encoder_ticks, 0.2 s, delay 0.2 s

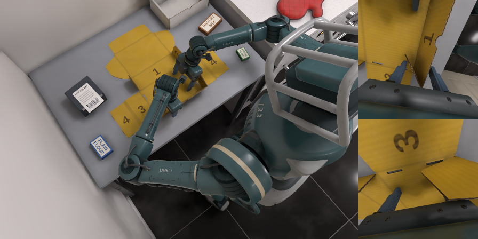R joints 63 20 -82 82 -106 66 -26, 481 7 17, 3 35 -94, -100 9 0, 91. L joints 56 39 -70 109 64 -97 -30, 406 147 56, 0 1 -100, -100 8 0, 57. Torso joints 424. Base. Camera 61 410 1121, 25 -23 -94, -67 -74 1
2767,2279,1112,2982,847,2798,1751,91,2680,2487,1255,3291,2780,949,1704,57,424,0,0,2048

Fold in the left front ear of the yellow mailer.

2754,2274,1100,2968,833,2787,1747,91,2684,2468,1252,3264,2775,953,1694,34,423,0,0,2048
